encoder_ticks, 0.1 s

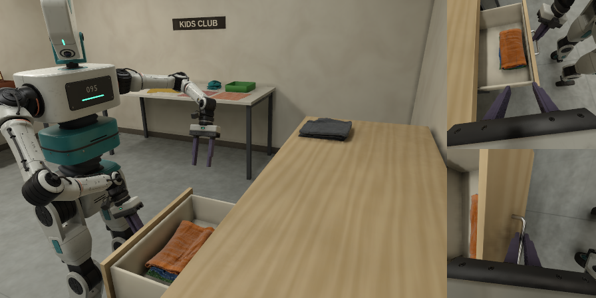R joints 49 20 -113 103 12 -77 17, 348 -50 680, 47 1 -88, -88 -3 -47, 12. L joints 70 70 -84 105 -80 62 -58, 436 260 889, 7 -42 -90, -100 -6 -5, 60. Torso joints 402. Base. Camera 1100 -795 1436, -43 82 -36, 89 45 -3
2602,2272,766,3223,2184,1172,2247,12,2840,2840,1089,3241,1136,2752,1384,60,402,0,0,2048

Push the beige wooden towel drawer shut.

2602,2272,766,3224,2184,1172,2247,7,2840,2841,1089,3241,1136,2752,1384,60,402,0,0,2048
